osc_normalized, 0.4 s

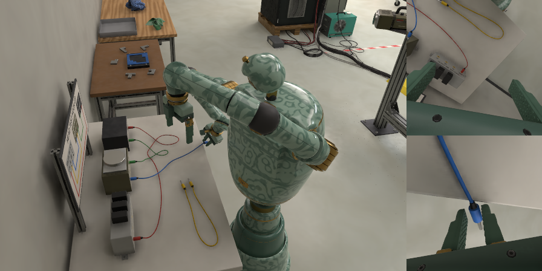R -7 -465 2, 11 -50 -86, 2 -86 50, 23. L 405 -71 497, 0 0 -100, 0 100 0, 110. Base. Camera 886 718 1180, -47 -64 -61, -80 59 0

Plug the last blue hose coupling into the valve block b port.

[0.000, 0.000, 0.000, 0.000, 0.000, 0.000, 1.00, 0.000, 0.000, 0.000, 0.000, 0.000, 0.000, -1.00, 0.000, 0.000, 0.000]
